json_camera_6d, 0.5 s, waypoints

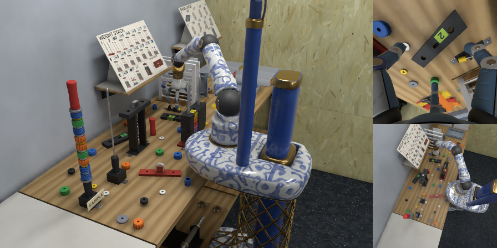R -47 -126 2060, -1 88 47, 7 -47 88, 119, tips 0 -68 147, 59 34 147, -59 34 147. Base. Camera 955, 0 -89 -46
{"arm": {"position": [-0.047, -0.126, 2.060], "rotation": [-0.998, -0.037, 0.057, 0.068, -0.467, 0.882], "gripper": 0.119, "thumb": [0.000, -0.068, 0.147], "index": [0.059, 0.034, 0.147], "middle": [-0.059, 0.034, 0.147]}, "base": [0.000, 0.000, 0.000]}

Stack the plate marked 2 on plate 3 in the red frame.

{"arm": {"position": [-0.051, -0.084, 2.093], "rotation": [-0.957, -0.138, 0.254, 0.289, -0.448, 0.846], "gripper": 0.120, "thumb": [0.000, -0.068, 0.147], "index": [0.059, 0.034, 0.147], "middle": [-0.059, 0.034, 0.147]}, "base": [0.000, 0.000, 0.000]}
